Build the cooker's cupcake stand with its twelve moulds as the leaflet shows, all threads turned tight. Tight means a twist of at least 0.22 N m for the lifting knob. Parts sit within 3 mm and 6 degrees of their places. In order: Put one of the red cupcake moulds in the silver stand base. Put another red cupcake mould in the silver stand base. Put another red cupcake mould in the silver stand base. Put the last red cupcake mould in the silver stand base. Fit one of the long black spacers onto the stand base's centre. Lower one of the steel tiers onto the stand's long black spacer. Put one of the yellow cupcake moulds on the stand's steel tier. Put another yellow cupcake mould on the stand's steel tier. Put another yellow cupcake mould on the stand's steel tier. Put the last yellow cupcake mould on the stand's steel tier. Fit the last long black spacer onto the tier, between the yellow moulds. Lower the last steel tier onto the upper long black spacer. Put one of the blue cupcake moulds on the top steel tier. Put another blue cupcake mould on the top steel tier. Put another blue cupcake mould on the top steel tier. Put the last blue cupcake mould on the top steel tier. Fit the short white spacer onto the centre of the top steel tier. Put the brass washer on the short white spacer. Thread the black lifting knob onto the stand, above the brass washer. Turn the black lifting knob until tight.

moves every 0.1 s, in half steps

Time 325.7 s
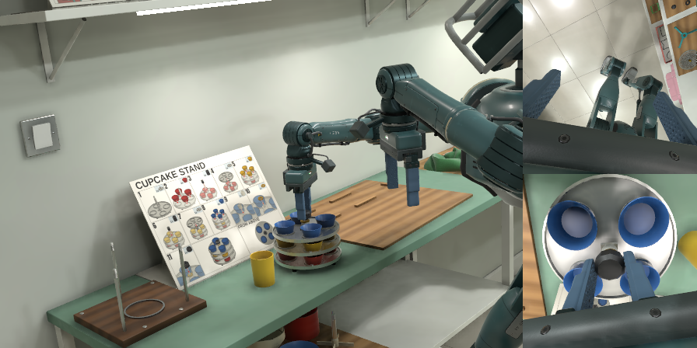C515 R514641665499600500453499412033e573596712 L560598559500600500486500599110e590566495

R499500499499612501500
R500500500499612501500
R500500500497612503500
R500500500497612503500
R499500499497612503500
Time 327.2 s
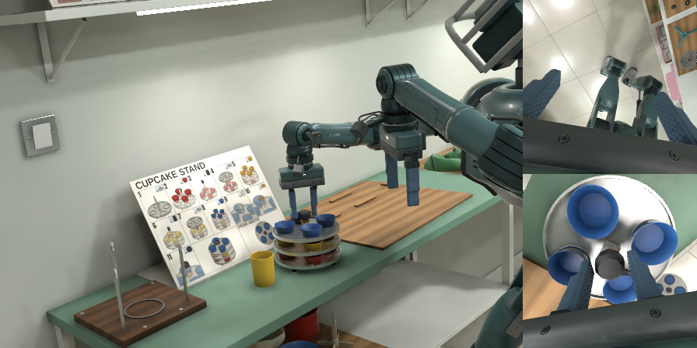C515 R514640665499600499403499477041e573599711 L560598559500600500486500599110e590566495

R500500500501394501500
R500500500500394500500
R500500500501396499500
R500500500503396500500
R500500500500394500500
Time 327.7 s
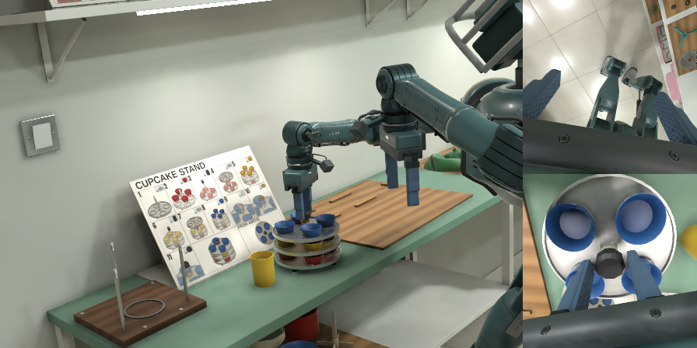C515 R514640665499600500465500406041e573597712 L560598559500600500486500599110e590566495

R500500500500394500500
R500500500500396500500
R500500500501394501500
R500500500501394501500
R500500500501394499500
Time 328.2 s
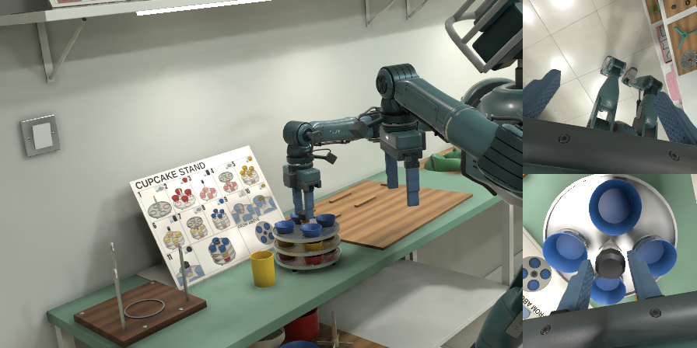C515 R514640665498600500558501419041e573595712 L560598559500600500486500599110e590566495

R500500500501396499500
R499500499500396500500
R500500500500394500500
R501500501500394500500
R500500500501394501500
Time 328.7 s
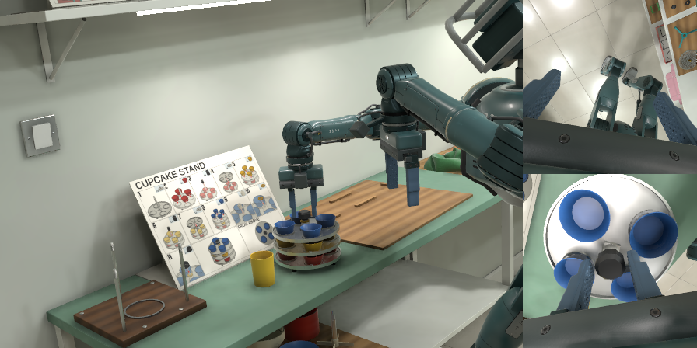C515 R514640665499600499600501493041e573593713 L560598559500600500486500599110e590566495

R500500500501396501500
R500500500501396499500
R500500500501394499500
R500500500500394500500
R500500500501394501500
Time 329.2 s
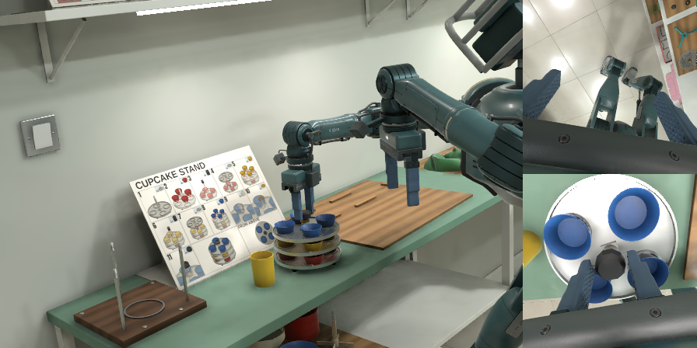C515 R514641665499600499562501579041e573592713 L560598559500600500486500599110e590566495

R500500500503396500500
R500500500501396499500
R500500500500402500483
R500500500500442500500
R500500500500492500500
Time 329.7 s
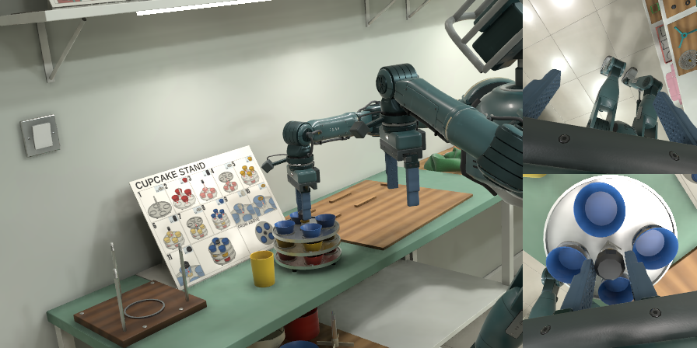C515 R514640665498600499475500597035e573591713 L560598559500600500486500599110e590566495

R500500500500548500500
R500500500500590500500
R500500500500608500500
R500500500499612501500
R500500500499612501500
